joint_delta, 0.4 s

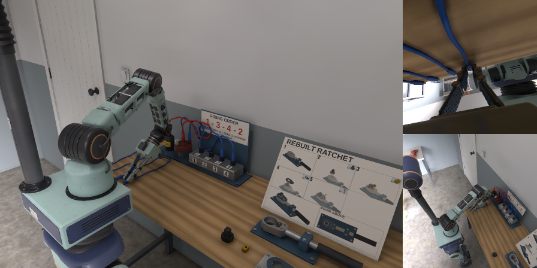R joints -17 68 11 80 11 79 21, 329 240 27, -77 2 -64, -2 -100 0, 14. Torso joints 451. Base. Camera -338 -742 737, 70 59 -40, 65 -76 1

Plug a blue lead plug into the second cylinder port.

R502459502523502512507486 B500500500
